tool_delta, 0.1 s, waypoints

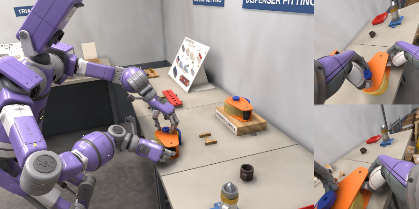R 7 566 783, 67 55 50, 60 0 -80, 8, tips 15 30 124, 15 61 125, 7 45 62, -10 43 56. L -9 514 873, 0 100 0, -94 0 33, 34, tips 14 -22 124, 24 -71 125, 7 -72 126, -10 -40 66. Camera 1390, -3 42 91, 100 8 0

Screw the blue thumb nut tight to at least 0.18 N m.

R500500500501500499492t503522492i504479492m500500500r500500500 L500499500500500435501t499501500i500501500m500500500r500500500
